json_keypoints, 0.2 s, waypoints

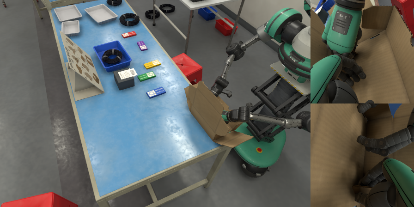R 612 -69 768, 53 -29 -80, 49 87 1, 0, tips 14 40 125, 20 52 124, 4 51 125, -12 51 121, -27 50 109. L 561 52 784, 1 -1 -100, -35 94 -1, 44, tips 15 -18 124, 21 -76 125, 4 -78 125, -12 -76 122, -28 -78 110. Base. Camera 1191 567 1794, -26 -59 -76, -92 39 1
{"right": {"points": [549.1, -34.2, 864.5, 607.2, -77.4, 768.4, 617.0, -60.0, 768.5], "thumb": [13.6, 39.7, 124.9], "index": [19.6, 51.7, 124.0], "middle": [4.5, 51.4, 124.7], "ring": [-12.4, 50.6, 121.0], "little": [-27.3, 50.0, 109.5]}, "left": {"points": [560.0, 52.7, 903.6, 549.7, 81.7, 783.3, 571.9, 21.8, 783.9], "thumb": [15.3, -18.4, 123.7], "index": [20.8, -76.3, 124.9], "middle": [4.1, -78.3, 124.8], "ring": [-12.2, -76.4, 121.8], "little": [-27.5, -78.3, 109.7]}, "base": [0.0, 0.0, 0.000]}

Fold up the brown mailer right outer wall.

{"right": {"points": [550.5, -35.9, 846.8, 605.7, -79.9, 749.3, 615.5, -62.5, 749.1], "thumb": [18.6, 72.6, 108.7], "index": [19.8, 39.3, 118.7], "middle": [4.5, 44.8, 121.7], "ring": [-11.9, 47.4, 119.5], "little": [-27.4, 48.5, 108.5]}, "left": {"points": [566.3, 45.5, 950.1, 557.3, 67.1, 828.5, 581.0, 10.5, 832.2], "thumb": [15.3, -17.4, 124.7], "index": [20.8, -75.3, 125.9], "middle": [4.1, -77.2, 125.0], "ring": [-12.2, -75.4, 121.8], "little": [-27.5, -79.4, 109.7]}}
